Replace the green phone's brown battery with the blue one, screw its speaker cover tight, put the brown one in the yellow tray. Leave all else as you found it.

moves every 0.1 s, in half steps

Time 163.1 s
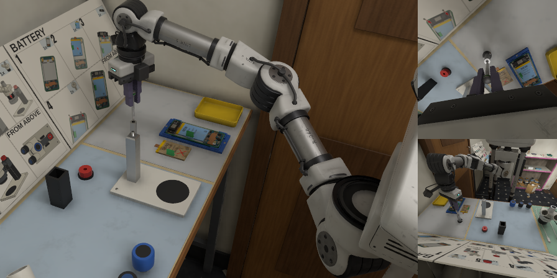C537 R464653474500600500565500576014e545613442

R500524498
R502510500
hold
hold
hold
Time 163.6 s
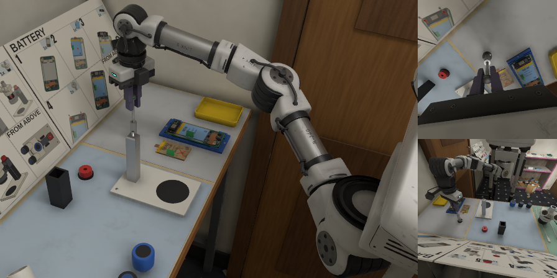C537 R464655474500600500565500576014e546615443

R500518500
R500534500
R500536500
R500526498
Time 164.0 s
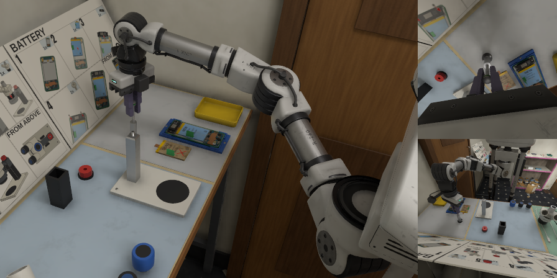C537 R464660474500600500565500576014e547617444

hold
R500504500
hold
hold
R500502500500500500520
